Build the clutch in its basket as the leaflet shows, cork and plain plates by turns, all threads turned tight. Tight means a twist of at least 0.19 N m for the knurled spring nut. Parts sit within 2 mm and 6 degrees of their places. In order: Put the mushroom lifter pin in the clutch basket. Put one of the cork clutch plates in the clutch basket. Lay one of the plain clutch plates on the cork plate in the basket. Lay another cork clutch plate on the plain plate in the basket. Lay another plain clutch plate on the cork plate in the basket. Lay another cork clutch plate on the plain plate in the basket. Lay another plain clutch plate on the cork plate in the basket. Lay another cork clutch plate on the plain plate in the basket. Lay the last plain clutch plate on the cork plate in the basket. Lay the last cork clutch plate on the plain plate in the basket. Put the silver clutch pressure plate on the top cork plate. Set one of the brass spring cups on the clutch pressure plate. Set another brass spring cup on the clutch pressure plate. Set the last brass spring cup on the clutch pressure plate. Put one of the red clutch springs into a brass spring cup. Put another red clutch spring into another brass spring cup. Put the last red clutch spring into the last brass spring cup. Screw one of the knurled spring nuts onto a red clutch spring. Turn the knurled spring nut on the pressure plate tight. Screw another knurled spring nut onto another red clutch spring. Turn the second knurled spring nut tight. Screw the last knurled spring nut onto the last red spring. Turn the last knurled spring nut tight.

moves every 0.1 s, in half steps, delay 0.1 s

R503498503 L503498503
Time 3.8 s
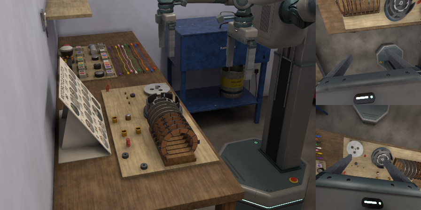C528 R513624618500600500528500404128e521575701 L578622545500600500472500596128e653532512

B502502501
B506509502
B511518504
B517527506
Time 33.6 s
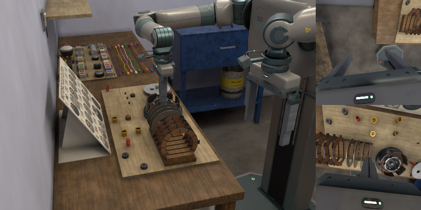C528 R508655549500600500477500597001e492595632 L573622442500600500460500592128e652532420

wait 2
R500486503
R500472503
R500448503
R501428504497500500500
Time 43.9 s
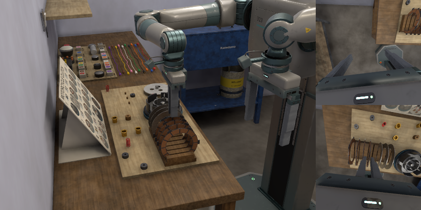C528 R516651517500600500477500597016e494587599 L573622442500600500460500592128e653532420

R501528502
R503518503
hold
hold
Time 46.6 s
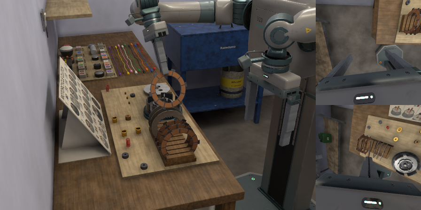C528 R508617539525589461467546583003e493588645 L573622442500600500460500592128e653533420

R483522635464486478500
R483526635464486481500
R482528633464486481500e582552655
R482532633462484479500e586542641
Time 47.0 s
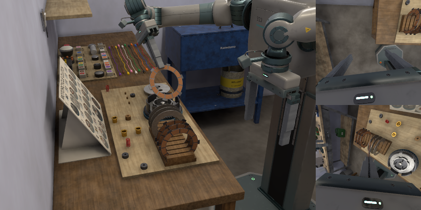C528 R505621561538575446467566568003e504599674 L573621443500600500460500592128e653533420

R484534632462484479500
R484538632461484478500
R484548624460484479500
R484562614460484479500
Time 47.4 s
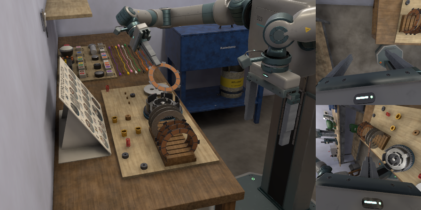C528 R502628583552556435472583549003e518604693 L573621443500600500460500592128e652532420

R484588585461484480500
R485606558465486482500
R490618529469488484500
R492614512476490486500
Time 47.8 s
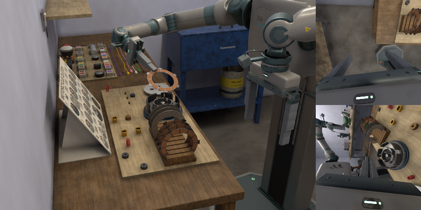C528 R500643594562535430479594528003e524614695 L573621443500600500460500592128e652532420

R497592503482492491500
R500564500488494494500
R502534499
hold
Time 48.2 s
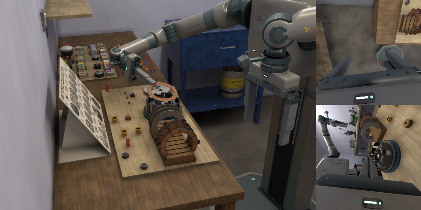C528 R499656595566526430482597519003e523623690 L573621443500600500460500592128e652532420

hold
hold
R501498502
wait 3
R503498497
hold
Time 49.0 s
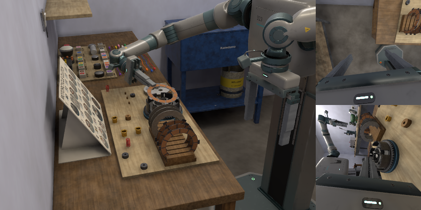C528 R499657595566526430482597519003e523623689 L573621443500600500460500592128e652532420

hold
hold
hold
R504504502
R504512502
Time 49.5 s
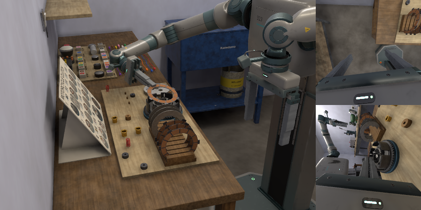C528 R499657594566526430482597519003e523624689 L573621443500600500460500592128e652532420

R504520502
R504524502
R504526502
R503526500
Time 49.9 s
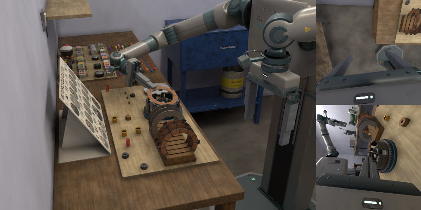C528 R499661595566526430482597518003e523625689 L573621443500600500460500592128e652532420

R503524500
R501520502
R501512502
R503506500500500500510
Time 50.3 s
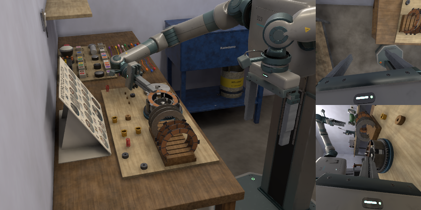C528 R499665595566526430482597518003e524627688 L573621443500600500460500592128e652532420

R503500500500500500507
hold
hold
hold
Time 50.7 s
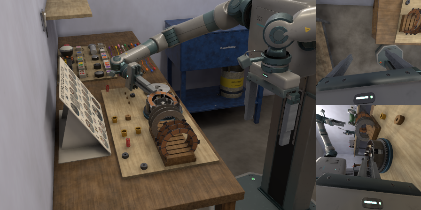C528 R499665595566526430482597518009e524627688 L573621443500600500460500592128e652532420

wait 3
R494496508
R487490516
R479476525
R475458526501500502500
R483428514505502503500
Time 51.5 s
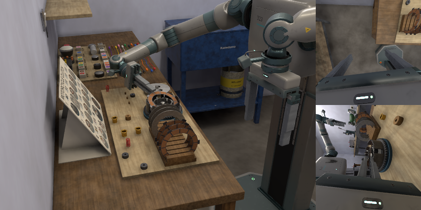C528 R497663597566526430482597519010e523625688 L573622443500600500460500592128e652532420

R492410496513504507500
R503416472523510512500
R512440454532512518506
R516466443538516521500
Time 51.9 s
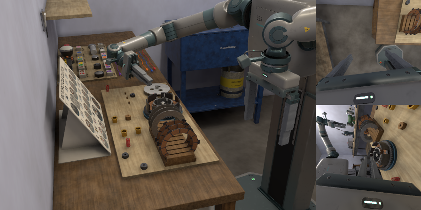C528 R495651596563535430478594527013e522617692 L573621443500600500460500592128e652532420

R516478438539516522500
R516484438539516522500
R516486438540516524500
R516486441542516523500
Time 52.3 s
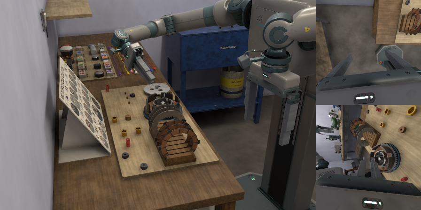C528 R498647586552557436471582549016e519610692 L573621443500600500460500592128e652532420

R516484441542518523500e458464462
R516484441539518522500
R516484443540518524500
R516484443540516524500
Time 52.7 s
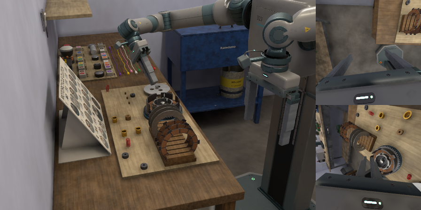C528 R500645576537577448467564570016e512605685 L573621443500600500460500592128e652532420

R516482443542516523500
R516482443542516523500
R514480445542516523500
R515480446542516523500
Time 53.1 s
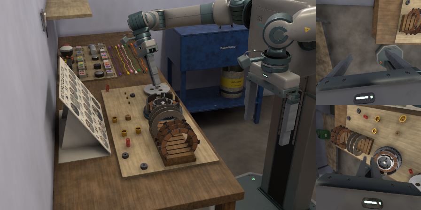C528 R502643567523591465467541585016e502600669 L573622443500600500460500592128e652532420

R517480445540516524500
R519486441540516524500
R523494433539516522500
R525516423532514518500
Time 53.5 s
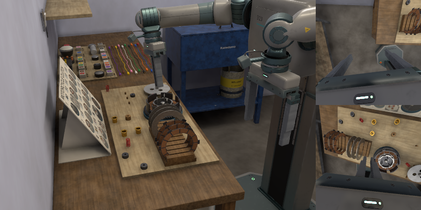C528 R505640557508599486472516595016e493593646 L573622443500600500460500592128e652532420

R527534419524510514500e483482359
R524542434515506509500e492480398
R516536456e497482436
R509522480e499490473
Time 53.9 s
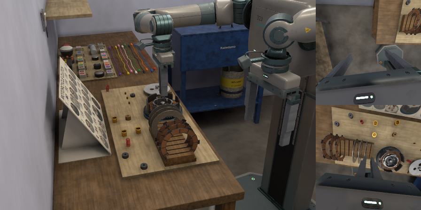C528 R509645544500600500476500597016e491590626 L573622442500600500460500592128e652531420

R505510493
hold
hold
hold
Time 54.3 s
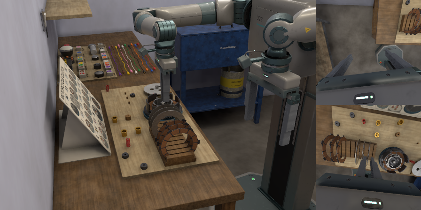C528 R509647543500600500477500597016e491589625 L573621443500600500460500592128e652532420

R501506502
R501516502
R501526502
R501534502
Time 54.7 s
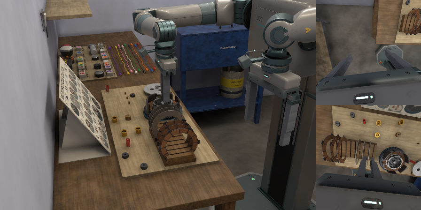C528 R509649542500600500477500597016e491591625 L573622442500600500460500592128e652532420

R501534502
R503530503
hold
R501508504
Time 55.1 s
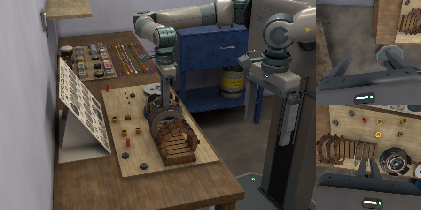C528 R509654542500600500477500597016e491594625 L573622442500600500460500592128e652532420

hold
hold
hold
R501498502500500500484
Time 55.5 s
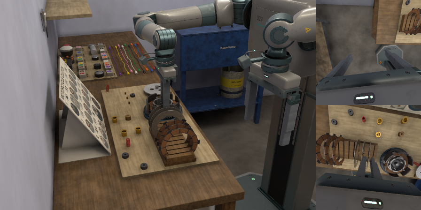C528 R509655542500600500477500597016e492594625 L573622442500600500460500592128e652532420

hold
hold
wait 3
R501486502
R501470502
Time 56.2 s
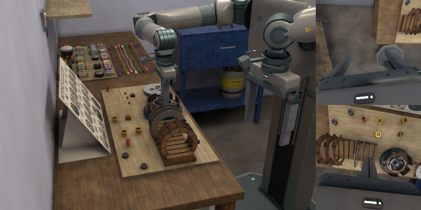C528 R509655542500600500477500597001e491594625 L573622442500600500460500592128e652532420

R500446503
R499428506496500498500
R494416515488496494500
R490412526478492489500
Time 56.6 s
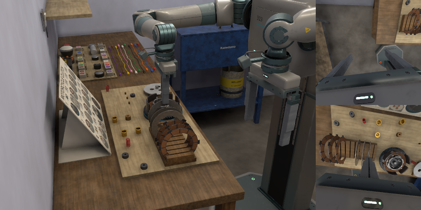C528 R509647542500600499477501597001e491589626 L573622442500600500460500592128e652532420

R482410535469488484500
R478412543462486479500
R476422550461484478500
R480440558458484477500
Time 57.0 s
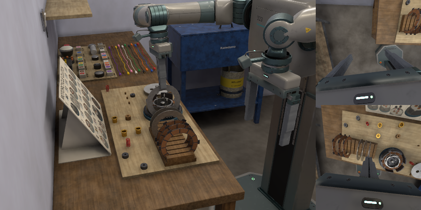C528 R506633548510598482471520594001e493587644 L573622442500600500460500592128e652532420

R486468571460484479500
R490492586460484479500
R493510593460484479500
R494520598460484479500
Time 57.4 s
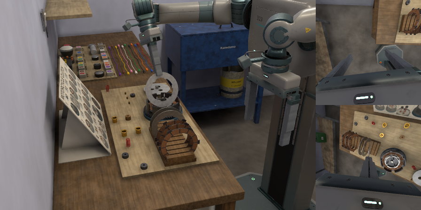C528 R504628559524589462467544583001e500594668 L573622442500600500460500592128e653532420

R495526595460484479500
R495528592461484478500
R495530589460484476500
R495532586458484477500
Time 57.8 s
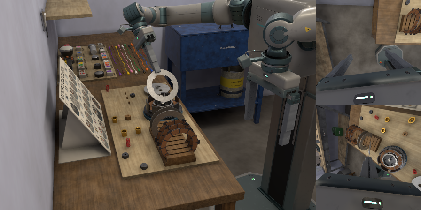C528 R503632574539575446467566568001e513601688 L573621443500600500460500592128e652532420

R496538583460484479500
R496542578460484479500
R495556566460484479500
R493570552460484479500
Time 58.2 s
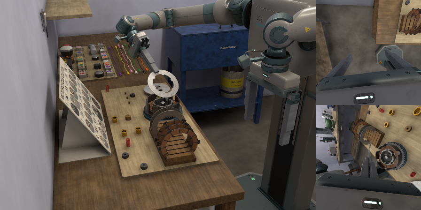C528 R502638588553555435472583547001e522607697 L573621443500600500460500592128e652532420

R491584536461486480500e505564478
R491586523465486482500
R492574512474490487500
R495554504482492491500
